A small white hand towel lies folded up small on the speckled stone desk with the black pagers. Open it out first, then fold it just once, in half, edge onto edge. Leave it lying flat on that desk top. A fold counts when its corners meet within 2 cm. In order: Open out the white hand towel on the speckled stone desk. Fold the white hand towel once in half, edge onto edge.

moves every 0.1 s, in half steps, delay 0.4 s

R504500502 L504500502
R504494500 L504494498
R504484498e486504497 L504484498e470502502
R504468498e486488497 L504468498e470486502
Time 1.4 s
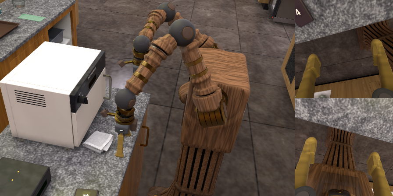C536 R509695540500600500519500598100e542628608 L498708459500600501519499598100e549605494

R504452498e486472497 L502450498e470470502
R504438500e488462497 L504436500e474460504
R504432500e490458497 L504430500e476458506
R504432500e490458497 L504432500e474458506
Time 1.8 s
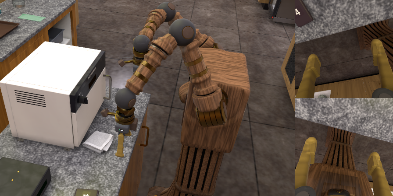C536 R509695540500600500519500598100e542628608 L498707459500600501519499598100e549604494

R504438500e488460497 L504438498e470460504
R504440498e486462497 L504442498e468460503
R504442498e486462497 L502444498e466460501
R504442498e486462497 L504442500e468460503
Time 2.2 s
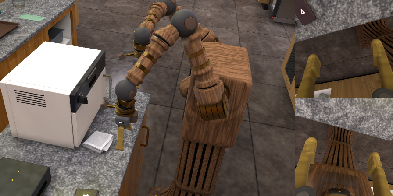C536 R509686540500600500519500598100e543620608 L498699459500600500519499598100e550596495

R504442500e486462495 L504440500e468460503
R504442500e486462497 L504442500e468460503
R504442500e486462497 L504442498e468460503
R504444498e486462497 L504444498e466462503
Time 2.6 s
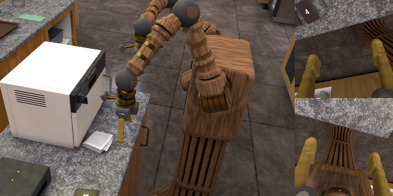C536 R509676540500600500519500598100e543611608 L498688459500600500519500598100e550587495

R504452498e484466495 L504452498e462464501
R504466498e482478496 L504466498e460476499
Le462494501
R504494500
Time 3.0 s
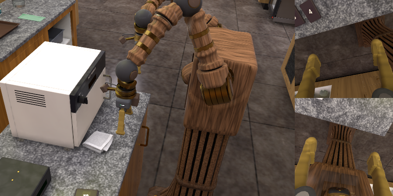C536 R509667540500600500519500598100e543602608 L498679459500600500519500598100e550578495

hold
L504496500
hold
hold
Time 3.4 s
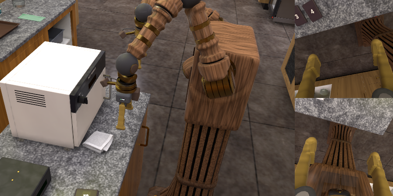C536 R509662540500600500519500598100e542594608 L498674458500600500519500598100e549571494

hold
L503510508504494504497
L501526518511486507489
L499552534521474512500
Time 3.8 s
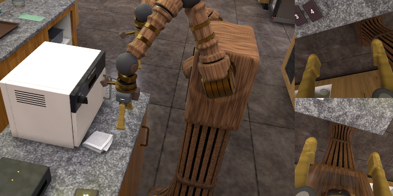C536 R509662540500600500519500598100e542594608 L498674459500600500519499598100e549571494

L494572549531464515493
L493586559538456519500
L491592563540452521492
L495586559538454519500e438540353
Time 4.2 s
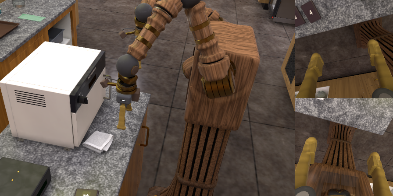C536 R509662540500600500519500598100e542594608 L498676460498600503515497599089e549571493

L496578552534458517500e444556332
L500570544529462516492e457582299
L505560536525468512500e479614271
L508546527519476508500e496642278
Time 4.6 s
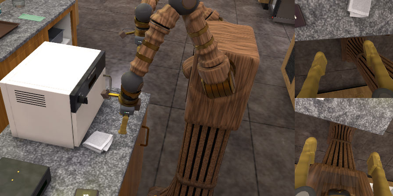C536 R509662540500600500519500598100e542594608 L496690470486597521494478597074e544571478

L506536522517480509500e501654319
L502530520515482509500e496644376
L500530520513482507500e485628421
L500534522515480509492e481624443
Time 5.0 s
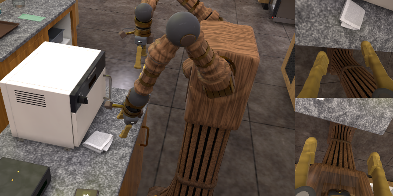C536 R509662540500600500519500598100e542594608 L495701477474591532478462590066e542580443

L498546526519474510500e478640452
L497558532525468514500e469646468
L493566539529462516493e457634490
L491570541532460517500e439610517
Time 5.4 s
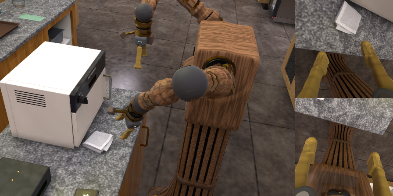C536 R509662540500600500519500598100e542594608 L494706482467587537472454584066e546605414

L494572547534460517492e423596539
Re486520499 L494578553536458519500e407592560
L495586561540456521493e400608577
L496590569544454522500e401626592
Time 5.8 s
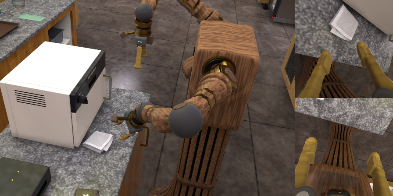C536 R509662540500600500519500598100e542594608 L493716487454579540462442572051e546628405

L498590572544454522496e416638597
L501578564540462519500
L506562552531470513500
L507538534521482508500
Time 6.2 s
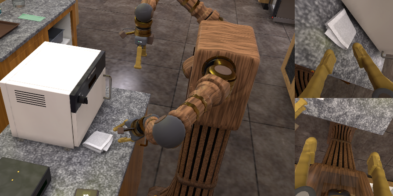C536 R509662540500600500519500598100e542594608 L490728494437567540454427550036e537644410

hold
L505508508
hold
hold
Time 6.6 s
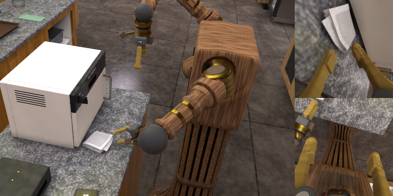C536 R509662540500600500519500598100e542594608 L489740503423552537454415524032e527663422

hold
hold
hold
L506500500
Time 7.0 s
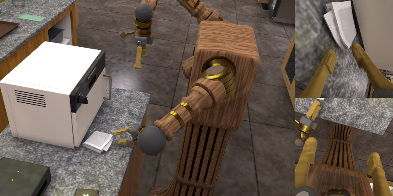C536 R509662540500600500519500598100e542594608 L489742505421550537455413520032e526668425

hold
hold
L500504500
L492510503
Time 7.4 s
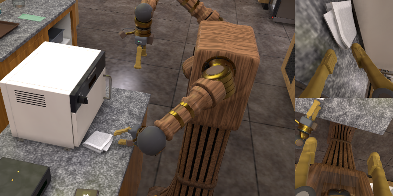C536 R509662540500600500519500598100e542594608 L489742505421550537455413521032e526668426

L481518508
L473520510
L467518513
L467512515500500500497
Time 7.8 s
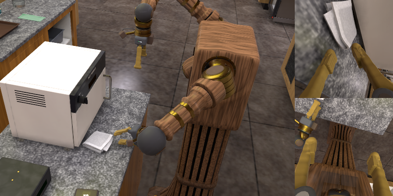C536 R509662540500600500519500598100e542594608 L489742505421550537455413521032e526668426

L471506514
L479502512
L489500507
L494498502
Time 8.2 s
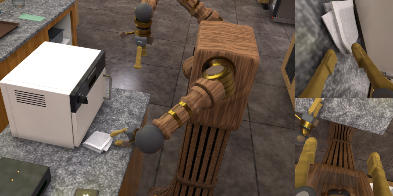C536 R509662540500600500519500598100e542594608 L485745506421550537455413521032e525669428

hold
L502498500498500500491
hold
hold
